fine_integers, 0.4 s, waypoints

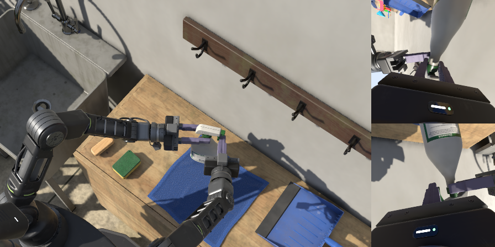R 657 -167 1057, 79 51 -34, -54 84 0, 0. L 635 -117 1067, 57 -82 0, 82 57 0, 32. Camera 56 -451 2614, 33 25 -91, 61 -79 1
65690,-16717,105669,-5450,18619,3850,0,63515,-11748,106679,7526,14396,-7523,3235

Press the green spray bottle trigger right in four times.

65060,-13723,105733,-5611,18576,3941,46,63676,-12502,106932,7550,14312,-7559,0
